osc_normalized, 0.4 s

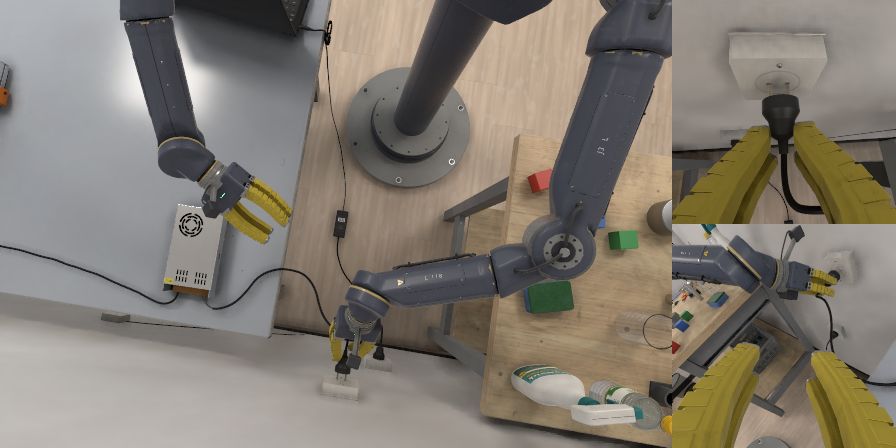R 690 -35 210, 4 92 -38, 78 -27 -57, 48. L 834 248 71, 62 19 -76, 45 -88 15, 16. Camera 688 122 1122, -8 -7 -99, -59 81 0

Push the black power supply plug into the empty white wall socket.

[0.000, 0.000, 0.000, 0.000, 0.000, 0.000, 0.15, 0.006, 0.001, -0.001, 0.000, 0.000, 0.000, 1.00]
